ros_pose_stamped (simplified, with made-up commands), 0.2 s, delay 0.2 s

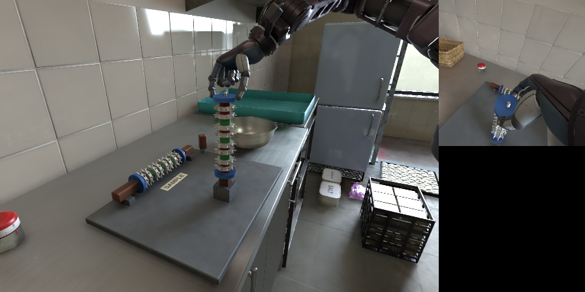R 476 -71 269, 3 45 -89, 100 -7 0, 31, tips 13 9 104, 13 68 105, 5 38 52, -8 36 47, -18 35 42. Base. Camera 284 401 372, 37 -84 -40, -92 -40 -1
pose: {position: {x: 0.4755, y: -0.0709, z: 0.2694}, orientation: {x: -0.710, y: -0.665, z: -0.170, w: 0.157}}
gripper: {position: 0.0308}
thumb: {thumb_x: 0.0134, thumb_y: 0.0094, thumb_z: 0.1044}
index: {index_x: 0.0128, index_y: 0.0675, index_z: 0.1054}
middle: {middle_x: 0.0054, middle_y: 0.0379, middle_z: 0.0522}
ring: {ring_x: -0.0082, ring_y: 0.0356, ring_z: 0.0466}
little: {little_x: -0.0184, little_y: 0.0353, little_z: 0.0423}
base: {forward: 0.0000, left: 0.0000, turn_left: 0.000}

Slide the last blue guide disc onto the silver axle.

pose: {position: {x: 0.4758, y: -0.0707, z: 0.2670}, orientation: {x: -0.710, y: -0.665, z: -0.170, w: 0.157}}
gripper: {position: 0.0156}
thumb: {thumb_x: 0.0124, thumb_y: 0.0264, thumb_z: 0.1024}
index: {index_x: 0.0137, index_y: 0.0519, index_z: 0.1033}
middle: {middle_x: 0.0054, middle_y: 0.0380, middle_z: 0.0522}
ring: {ring_x: -0.0082, ring_y: 0.0358, ring_z: 0.0464}
little: {little_x: -0.0181, little_y: 0.0354, little_z: 0.0423}
base: {forward: 0.0001, left: 0.0002, turn_left: 0.000}
